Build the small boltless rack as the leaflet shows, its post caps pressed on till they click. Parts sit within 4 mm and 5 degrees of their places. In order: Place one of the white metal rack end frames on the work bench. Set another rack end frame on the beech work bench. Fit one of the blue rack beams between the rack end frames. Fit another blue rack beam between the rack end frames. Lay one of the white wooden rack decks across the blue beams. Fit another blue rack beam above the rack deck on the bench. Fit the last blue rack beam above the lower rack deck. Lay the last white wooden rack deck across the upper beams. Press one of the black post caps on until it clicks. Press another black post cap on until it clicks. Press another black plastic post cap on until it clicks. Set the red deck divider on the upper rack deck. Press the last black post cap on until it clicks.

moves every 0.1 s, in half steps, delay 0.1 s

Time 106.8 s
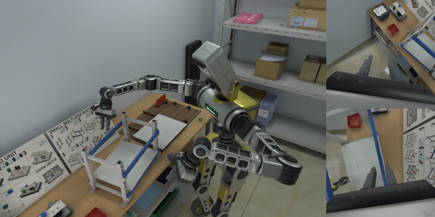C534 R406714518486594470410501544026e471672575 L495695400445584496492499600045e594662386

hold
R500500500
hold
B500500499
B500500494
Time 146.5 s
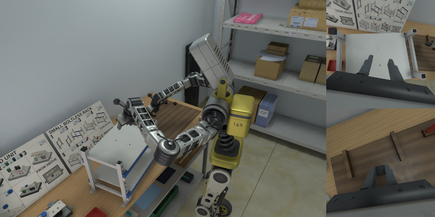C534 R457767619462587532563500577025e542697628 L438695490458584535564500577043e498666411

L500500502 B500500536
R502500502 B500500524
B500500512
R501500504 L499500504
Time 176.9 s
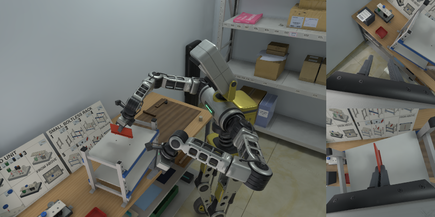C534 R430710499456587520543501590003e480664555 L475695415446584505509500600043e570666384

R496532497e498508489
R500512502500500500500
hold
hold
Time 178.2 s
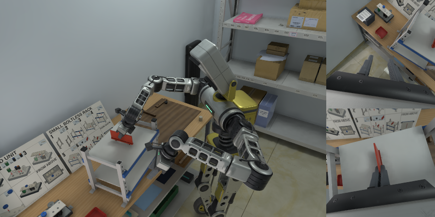C534 R430717501455587521542499591003e479665557 L476695415446584505509500600043e570665384

R501510504
R502510502500500500500
R500510500
R500510500
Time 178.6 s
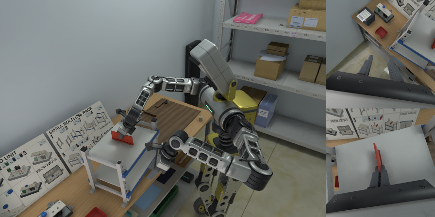C534 R431720502456587522543499590003e479667558 L475695415446584505509500600043e570665384

R500510500
hold
hold
R500504500500500500515
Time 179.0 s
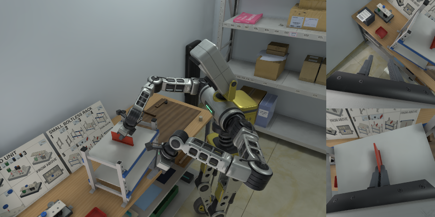C534 R431721502455587522543499590003e479667558 L476695415446584505509500600043e570665384

hold
hold
R509482496
R522458492500500500514
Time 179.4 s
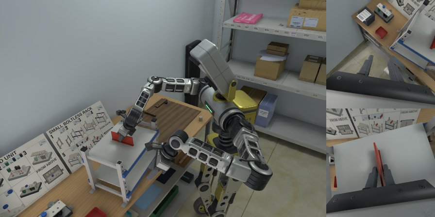C534 R431720501455587522543499590018e479666557 L475695415446584505509500600043e570665384

R530440503494500499500
R532432524484498497509
R531444556478500496500
R530468583474502497500
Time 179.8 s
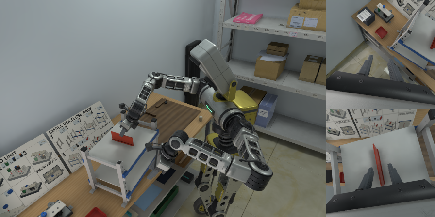C534 R437708504456588515542506590041e480660569 L476695415446584505509500600043e570665384

R530494595474504499500
R531510599476504500500
R531518599478506500500
R531520599480506500500
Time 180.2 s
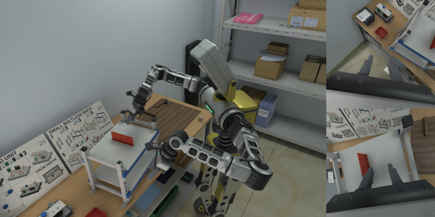C534 R444707525456590499545523587041e487665599 L475695415446584505509500600043e570665384

R531520599480506500500
R531520599482506501500
R531524599486508499500
R529528599492512501500
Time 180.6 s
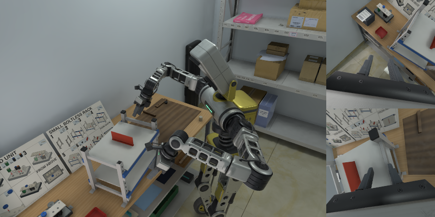C534 R451711547454588488548536580041e505673622 L475695415446584505509500600043e570665384

R529534599500514500500
R529540599506516499500
R529542601508518499500
R529542601508518499500
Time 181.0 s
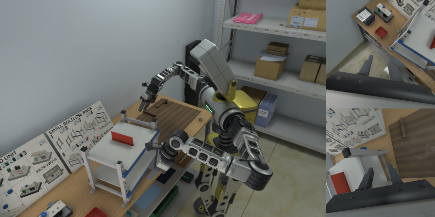C534 R458719569453588493557536574041e525678634 L476695415446584505509500600043e570665384

R529542599508518499500
R529542599508520501500e586514519 Le500500500
R529542599508520501500e585514513
R527540598508518499500e581506511
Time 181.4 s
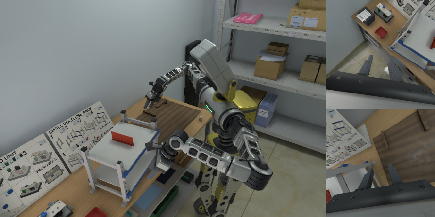C534 R464728591452588505567533567041e545680639 L476695415446584505509500600043e570665384

R529542601508518499500e577500504
R529542601508518499500e569504498
R531542599509520497500
R531540599509520496500
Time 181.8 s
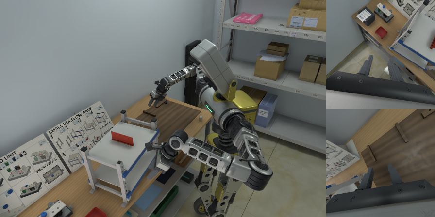C534 R472739615455587518577528557041e560681639 L476695415446584505509500600043e570665384

R531542599507520493500
R531544599508522491500
R533544599508522491500e515496497
R533542597508520491500e512500500
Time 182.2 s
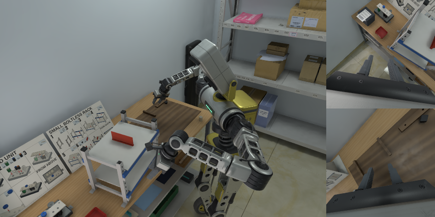C534 R479749637464588530587520546041e566679638 L476695415446584505509500600043e570665384

R533542597508520489500e504502499 Le500500500
R533542597510522490500e496502499
R533544597510522492500
R533544597508522491500
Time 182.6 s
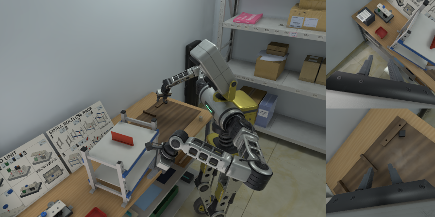C534 R487758659476588540594511532041e565679638 L475695415446584505509500600043e570665384

R533542597508522489500
R532540595508522489500
R528536582508518491500
R523528567507514493500e471510501
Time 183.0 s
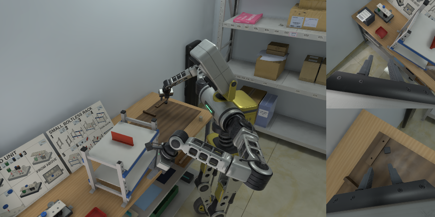C534 R493766677489588547598503519041e558680639 L476695415446584505509500600043e570665384

R515516541505510497500
R505506515
hold
hold
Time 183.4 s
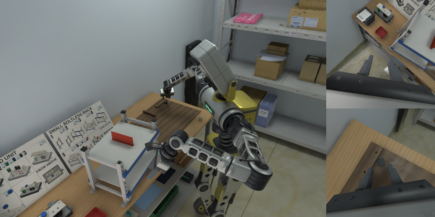C534 R496770685493587550599500513041e556681639 L476695415446584505509500600043e570666384

R498518510
R498534520498500498500
R496540522
R496538522500500500500e450498497
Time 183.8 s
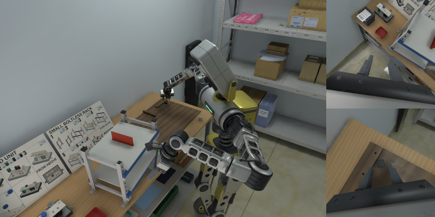C534 R495774688494587549599499513041e549682639 L476695415446584505509500600043e570666384

R498536522e442494496
R499534518e445498492
R498522510e464502496
R499506504e486500498
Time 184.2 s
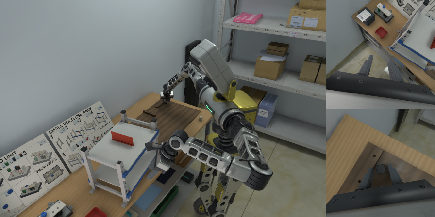C534 R495782692494587549599499513041e538681638 L475695415446584505509500600043e570665384

hold
hold
hold
R500500500500500500460
hold
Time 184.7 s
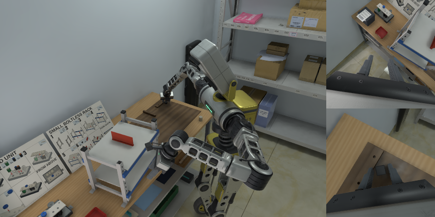C534 R495782692494587549599500513041e538681638 L476695415446584505509500600043e570665384

hold
hold
hold
hold
R500492500
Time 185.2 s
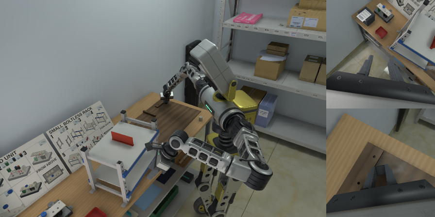C534 R495782692494587549599499513025e538681638 L476695415446584505509500600043e570665384

R500476500
R500460500e531484506 Le500502500
R500448500
R500446500
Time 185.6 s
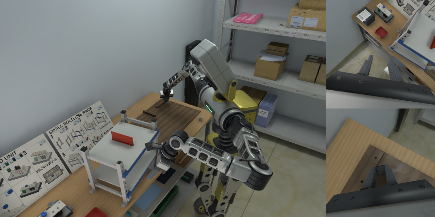C534 R495774692494587549599499513025e545678639 L476695415446584505509500600043e570665384

R498454500
R500470502
R500488502
hold
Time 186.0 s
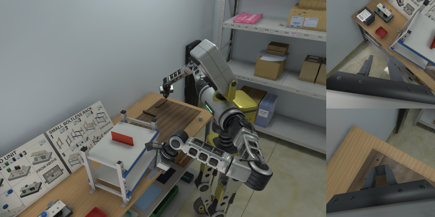C534 R495767692494587549599499513025e550676639 L476695415446584505509500600043e570665384

hold
hold
R490492474500492500500
R479484447500482500500
R473476426500476500500
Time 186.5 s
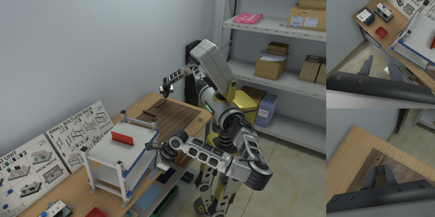C534 R493766688492587549598500517025e552675639 L475695415446584505509500600043e570665384

R467474411500472500500e529492499
R464472404500470500500e527494499
R464472404500470500500e516496499
R464472404500468500500e506496499
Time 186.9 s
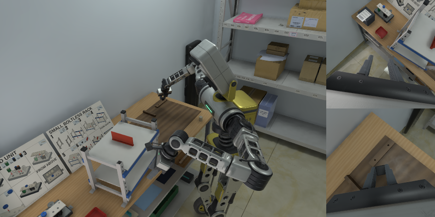C534 R486760669481587546592499538025e557674639 L476695415446584505509500600043e570665384

R464472404498468500500e500498500
R465472402498470500500e496500501
R463474402500470500500e488502500 Le498506500
R463474402500468500500e484504501
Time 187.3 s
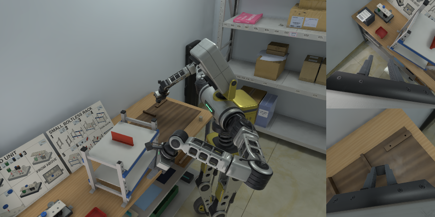C534 R478754647471587540581500559025e556673639 L476695415446584505509500600043e570665384

R465472402500468500500
R464470404500468500500
R464472404498470500500
R465472402498470500500
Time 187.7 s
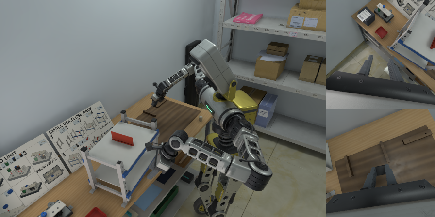C534 R470747626462587533564499577025e550675639 L476695415446584505509500600043e569666384

R465472402500468500500
R467470403500468500500
R469468401500470500500
R471466401500470500500
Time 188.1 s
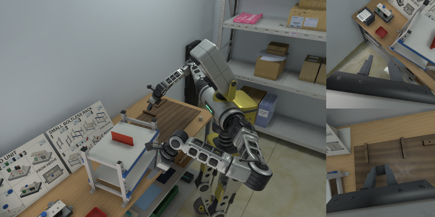C534 R461740602455587521542499591025e538677638 L476695415446584505509500600043e569666384

R471462403500470500500
R474456406498470500500
R478452407498470500500
R480448409500472502500
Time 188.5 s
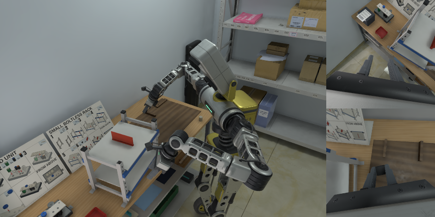C534 R456732583452587512523500597025e524679634 L475695415446584505509500600043e569666384

R481444411500472502500
R485440412500474500500e437488466 Le500500500
R489438415500474500500
R491438415500474500500
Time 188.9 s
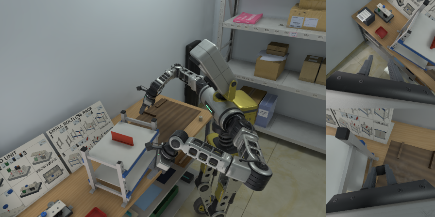C534 R452719564450587502502499600025e510678626 L475695415446584505509500600043e569666384

R492442411498474500500
R488452406498472500500
R489462401500470500500
R490472397500468500500e445484435
